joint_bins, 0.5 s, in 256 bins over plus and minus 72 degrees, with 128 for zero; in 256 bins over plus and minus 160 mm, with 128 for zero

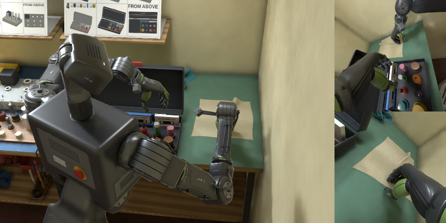R joints 34 22 -23 93 34 -81 -1, 552 -167 836, -4 -2 -100, 89 45 -4, 20, tips 15 28 124, 20 63 125, 4 65 125, -12 66 122, -28 67 110. L joints 79 38 -74 128 60 -80 53, 405 45 985, -1 0 -100, -82 57 0, 54, tips 14 -13 124, 21 -81 125, 4 -81 126, -13 -82 122, -28 -84 109. Torso joints 403. Base. Camera -544 -718 1953, 62 46 -63, 57 -82 -4

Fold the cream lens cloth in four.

131 130 131 129 131 126 128 92 128 123 128 129 136 128 128 133 128 128 132 128 128 133 128 128 104 122 108 111 115 152 144 128 128 128 128 128 128 128 128 128 128 128 128 128 128 128 128 128 128 128
